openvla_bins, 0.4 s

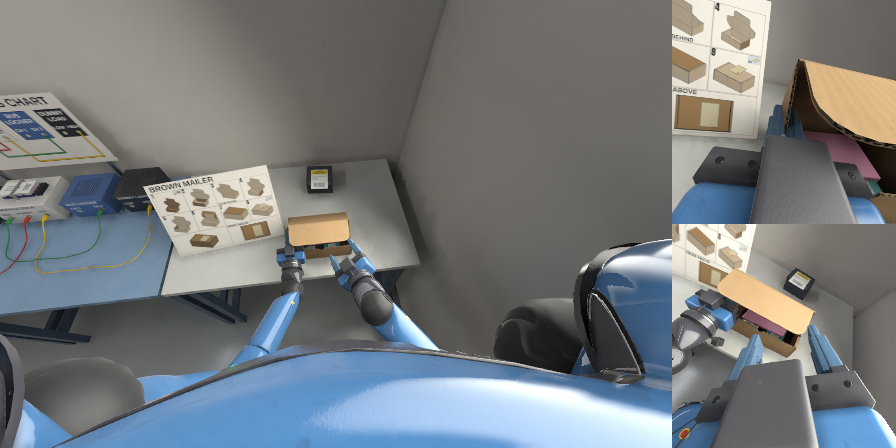R 21 84 733, -32 -48 82, 73 -67 -11, 65. L -170 33 902, -13 -84 53, 99 -12 6, 6. Base. Camera 901, 0 -53 -85

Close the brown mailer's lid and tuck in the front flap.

106 120 116 106 151 79 177 128 128 128 128 128 128 1 128 128 128
